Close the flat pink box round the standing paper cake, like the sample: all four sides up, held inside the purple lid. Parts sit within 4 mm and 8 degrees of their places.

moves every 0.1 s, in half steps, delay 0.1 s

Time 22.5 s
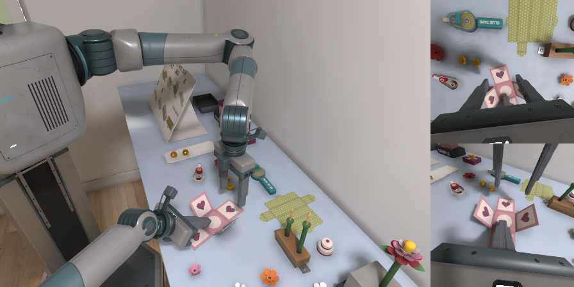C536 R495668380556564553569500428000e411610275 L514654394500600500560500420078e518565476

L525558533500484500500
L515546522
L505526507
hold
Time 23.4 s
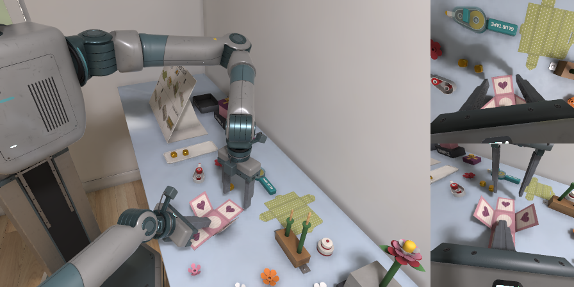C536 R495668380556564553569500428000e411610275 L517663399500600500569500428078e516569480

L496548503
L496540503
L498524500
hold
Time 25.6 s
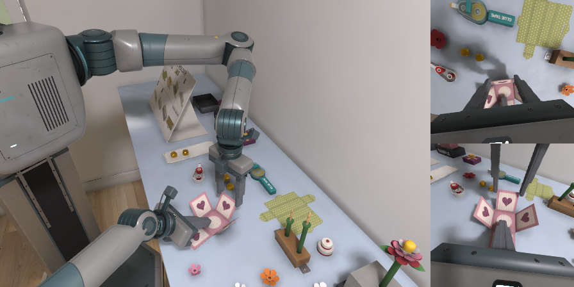C536 R495668380556564553569500428000e411610275 L511656393501600500569500428067e518566475

L447492451
L449502452
L452512456
L458516461
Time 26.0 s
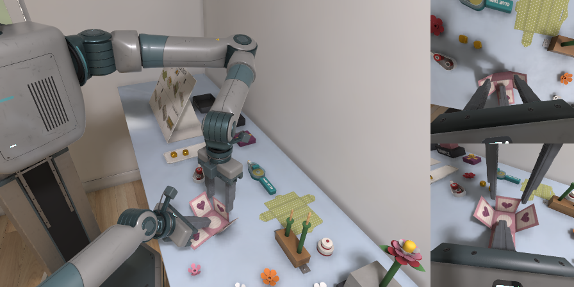C536 R495668380556564553569500428000e411610275 L503654386500600500569500428067e520567468

L470514472e507508461
L484508486
L505496503
L521488521
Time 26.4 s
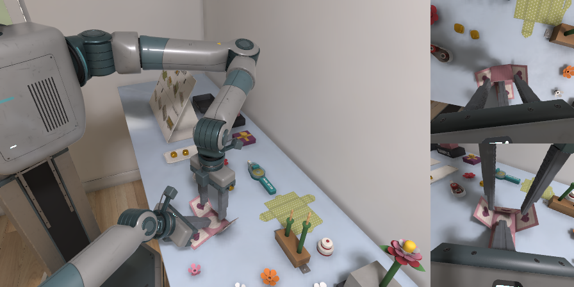C536 R495668380556564553569500428000e411610275 L499656382500600500569500428067e521568461

L537484535
L544488544
L547496546
L544504542
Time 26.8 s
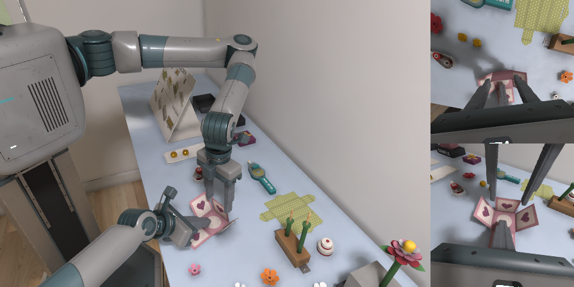C536 R495668380556564553569500428000e411610275 L504654387500600500569500428067e520567467

L537510535
L528512528500500498511
L517508518
hold
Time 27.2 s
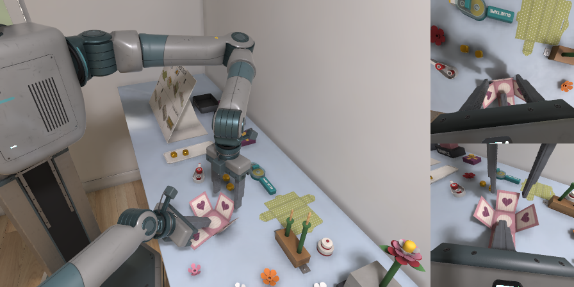C536 R495668380556564553569500428000e411610275 L510656393500600500569500428078e518567474

hold
R495504497496500503500 L496498499500498502500
R491490493487500512500 L486498490491500509500
R481476482477500523500 L477498479482500519500
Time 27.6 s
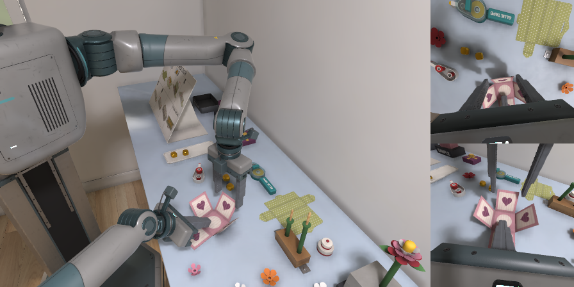C536 R495668380555564553569500428000e411610275 L510656393500600500569500428078e518567475

R460468459468498533500 L468498472475500526500
R437468436465498537500 L463496467472500528500
R420476416463500539500 L463498467472500528500e489510526
R415482413461500542524 L463504467473500526460e491514519
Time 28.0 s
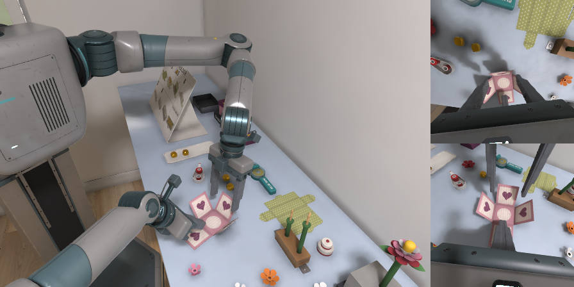C536 R488664372542582540569499428000e419592272 L505656389485598486569500428078e516569480

R434490428461500542500 L470520472481500521460
R458498455461500542540 L477542477486498514460
R481506480461500542527 L481560482491500507462
R495510497461500542528 L484568486
